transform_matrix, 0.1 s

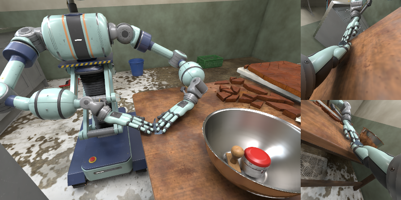R 471 190 559, 19 28 -94, 39 86 34, 29, tips 55 104 74, 28 144 97, 4 152 104, -18 145 98. L 473 369 557, 21 -24 -95, -41 86 -30, 31, tips 55 -104 75, 27 -145 95, 5 -154 100, -18 -145 97. Camera 927 190 1007, -84 16 -53, 21 98 -5
right matrix: -0.902 0.387 0.192 0.471 0.428 0.859 0.282 0.190 -0.056 0.336 -0.940 0.559; gripper: 0.029; thumb: 0.055 0.104 0.074; index: 0.028 0.144 0.097; middle: 0.004 0.152 0.104; ring: -0.018 0.145 0.098
left matrix: -0.886 -0.414 0.207 0.473 -0.456 0.858 -0.236 0.369 -0.080 -0.303 -0.950 0.557; gripper: 0.031; thumb: 0.055 -0.104 0.075; index: 0.027 -0.145 0.095; middle: 0.005 -0.154 0.100; ring: -0.018 -0.145 0.097

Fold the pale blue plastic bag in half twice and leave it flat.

right matrix: -0.903 0.387 0.190 0.471 0.427 0.860 0.278 0.192 -0.056 0.332 -0.942 0.566; thumb: 0.056 0.104 0.074; index: 0.028 0.146 0.094; middle: 0.004 0.153 0.102; ring: -0.018 0.144 0.098
left matrix: -0.891 -0.406 0.203 0.473 -0.447 0.865 -0.229 0.369 -0.083 -0.295 -0.952 0.555; gripper: 0.032; index: 0.030 -0.150 0.086; middle: 0.005 -0.153 0.102
